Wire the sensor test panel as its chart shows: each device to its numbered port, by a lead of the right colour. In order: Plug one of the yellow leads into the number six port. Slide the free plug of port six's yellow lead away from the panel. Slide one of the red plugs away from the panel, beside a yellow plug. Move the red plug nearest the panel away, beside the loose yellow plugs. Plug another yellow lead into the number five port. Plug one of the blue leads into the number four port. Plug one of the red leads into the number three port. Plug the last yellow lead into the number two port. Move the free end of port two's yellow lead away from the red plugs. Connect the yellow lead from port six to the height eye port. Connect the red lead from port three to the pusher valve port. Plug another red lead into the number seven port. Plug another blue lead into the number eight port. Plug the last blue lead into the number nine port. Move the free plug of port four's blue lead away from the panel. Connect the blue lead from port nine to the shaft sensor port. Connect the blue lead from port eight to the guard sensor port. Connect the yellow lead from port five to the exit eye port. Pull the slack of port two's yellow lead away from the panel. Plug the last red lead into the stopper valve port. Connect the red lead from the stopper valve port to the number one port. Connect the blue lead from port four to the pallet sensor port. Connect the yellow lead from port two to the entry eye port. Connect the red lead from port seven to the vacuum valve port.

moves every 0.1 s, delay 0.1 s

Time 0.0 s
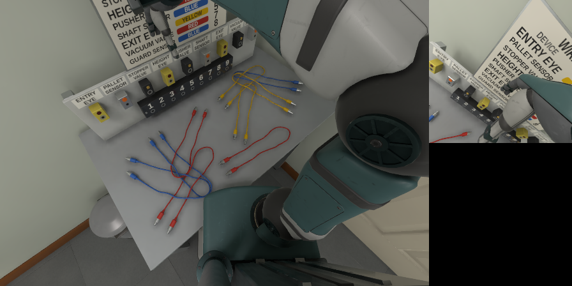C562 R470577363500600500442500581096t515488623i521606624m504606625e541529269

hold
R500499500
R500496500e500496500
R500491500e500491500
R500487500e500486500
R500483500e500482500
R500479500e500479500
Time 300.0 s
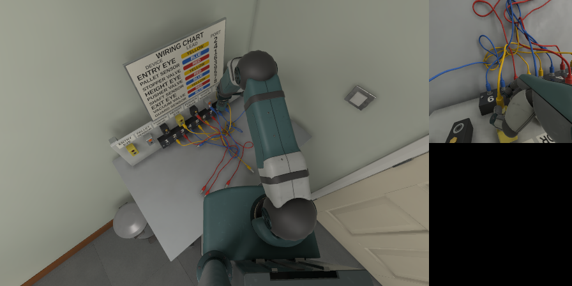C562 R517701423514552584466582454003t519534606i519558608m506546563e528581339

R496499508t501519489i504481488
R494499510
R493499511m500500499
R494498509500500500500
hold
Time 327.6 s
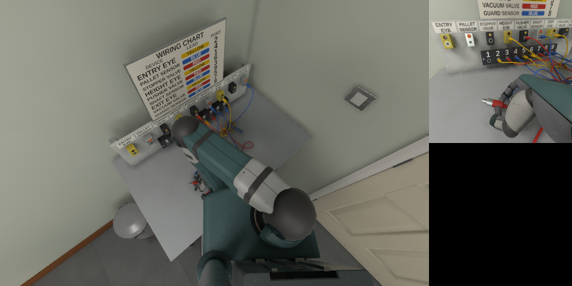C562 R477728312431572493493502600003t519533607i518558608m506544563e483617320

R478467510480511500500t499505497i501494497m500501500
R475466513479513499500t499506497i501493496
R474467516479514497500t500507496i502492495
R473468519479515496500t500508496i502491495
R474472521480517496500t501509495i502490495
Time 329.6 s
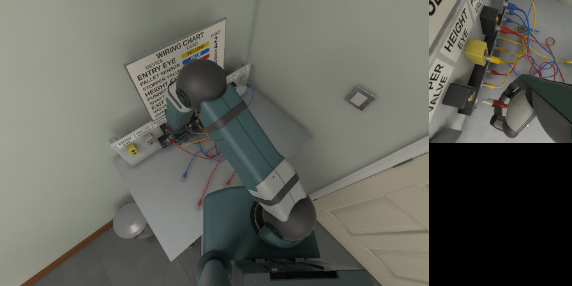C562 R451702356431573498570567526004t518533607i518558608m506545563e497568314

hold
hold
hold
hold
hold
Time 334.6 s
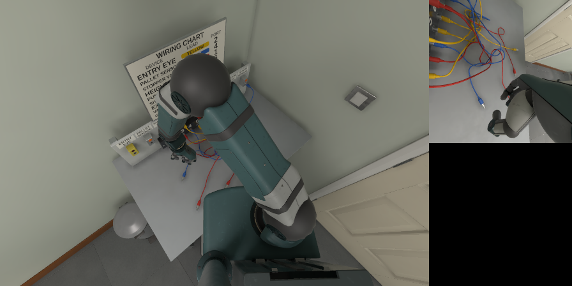C562 R467694324455589487590544492016t517525607i517569608m506543574e497557302

R520521449493500481500
R518531454494499482500
R516538459496497483500
R514544464498496486500
R512546470499496488500
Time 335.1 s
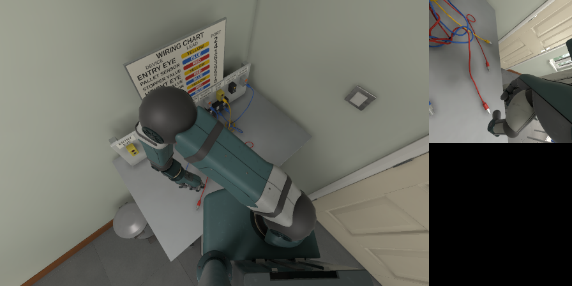C562 R478707297487596477599511489016t517525607i517569608m506543574e481569295

R510543477499497490500
R507538484500497493500
R504530491
R502521496500499499500
R501510499
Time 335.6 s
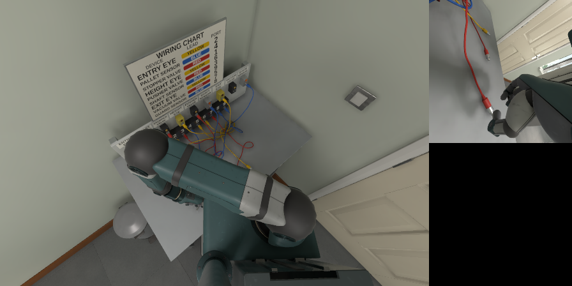C562 R483729285504597476600495495016t517525607i517569608m506543574e468592289

hold
hold
hold
hold
R502501503492495499500
R504502505483489498500
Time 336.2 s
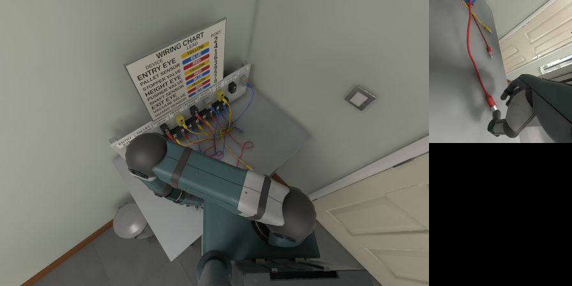C562 R483731285504597476600494495016t517525607i517569608m506543574e467594289

R505503507477487498500
R505504506476487498500
R503508503482490499500
R502511502490495500500
R501512501496498500500
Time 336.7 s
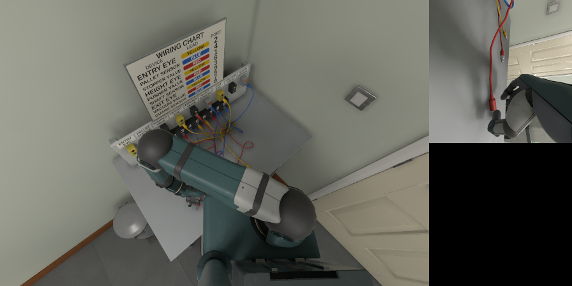C562 R485733286515582445598494518016t517525607i517569608m506543574e469604297

R500511500
R500507500
R500503500
R501502500500500500500
Rt502499501
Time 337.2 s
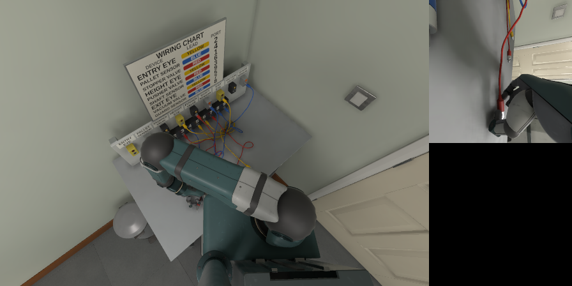C562 R485737287516580442598495520015t515526606i517569608m506543574e469608299

Rt502504501i500495500
R501501499
Ri500495500
R501500500t502503500i501495500
Ri501495500
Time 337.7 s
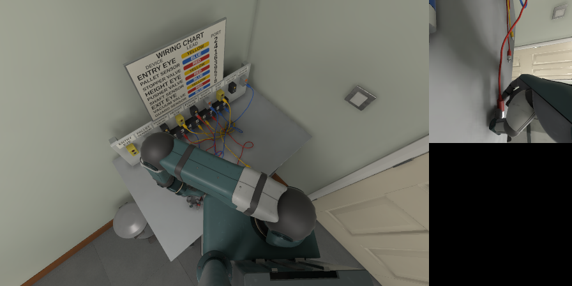C562 R485737286516580442598495521010t516529606i518564608m506543574e469608298

Rt502502500i501495500
Rt501503500i500495500
Rt501499500i500499500
Rt501502499i501497498m500500499
Rt501506497i501494496m500500497
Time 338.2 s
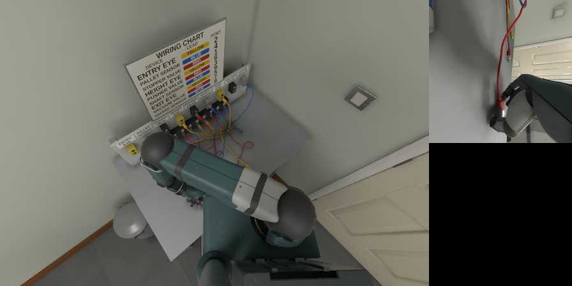C562 R485737286516580442598495520005t517531606i518559608m506543574e469608299

R500499500t501509496i501492495
R500495500i501493497m500500497
R500490500t501508497i501492497m500500497
R500487500t501504498i501495499m500500497
R500486500t501503498i501496499m500500497
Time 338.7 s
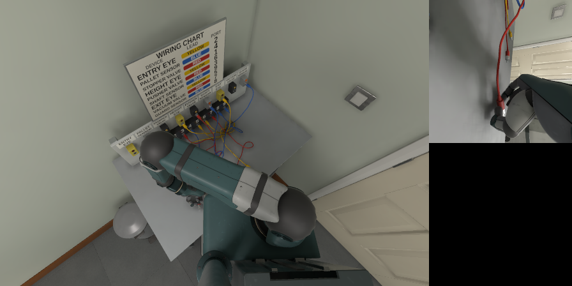C562 R485735286516580442598495520003t517533606i518558607m506543570e469606298

R500491500m500500497
Rt500503498m500500497
R500499500m500500497
hold
Rm500501498
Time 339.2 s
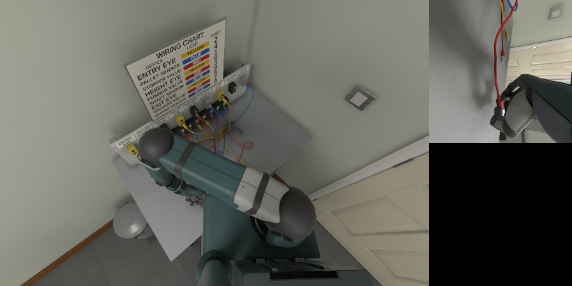C562 R485731286516580442598495520003t518533606i519558608m506544566e469602298

hold
R501500500
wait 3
R500493510498501504500
R499485520496502508500
R499478528494502512500
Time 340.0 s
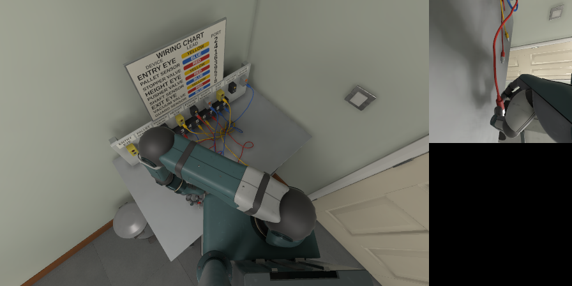C562 R486730288514580441598497520003t518533606i519558608m506544563e471601300

R499475532493500515500
R499474533492496518500
R498475532492492521500i500495498m500501499
R497477530493486524500t500505497i501494497
R496478528494482525500i501493497
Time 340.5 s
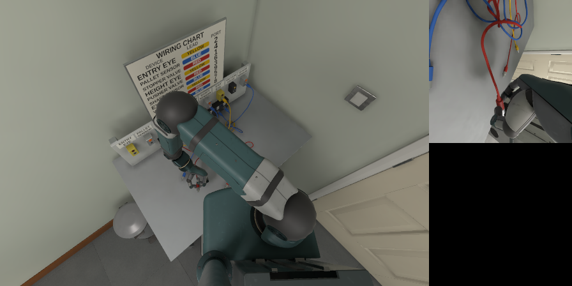C562 R484717304494572431593529522003t518533606i519558608m506545563e484585313

R496479526496479524500t500507496
R496482524497477523500t501508496i502492496
R496485520499474521500t501509495i502491495
R497488516500473520500
R497491513501472518500t501510495i501489495
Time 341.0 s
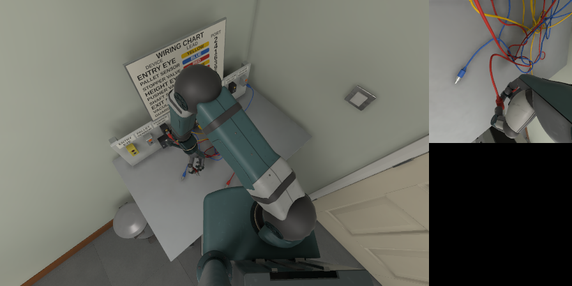C562 R482707317493563423562563546003t517533606i519558608m506545562e496572316

R498494510501471516500
R498495509502470514500
R498495509503470514500
R498495509504469513500
R497495508505468512500
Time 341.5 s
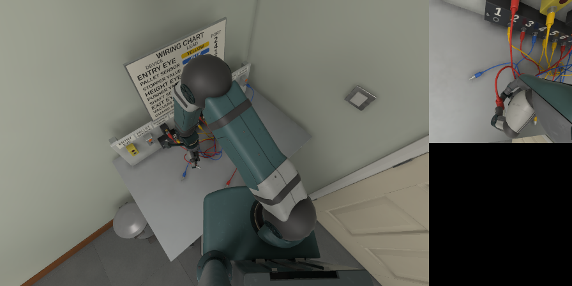C562 R481703324517566427502574568003t517534606i519558608m506545562e500566315

R496496507505468510500
R496497507505468509500
R494498506506468508500
R493500504506468507500
R492501503507467506500
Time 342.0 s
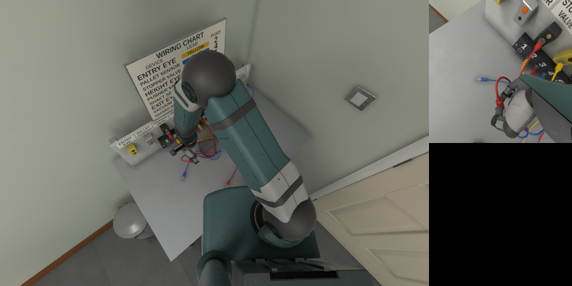C562 R480701329541578452450563559003t517534606i519558608m506545562e501562312

R491501503507467505500t502509495i501491495
R491502502507467504500t502510494i501490494
R491502502508467504500
R491502502509468504500
R491502502509468503500
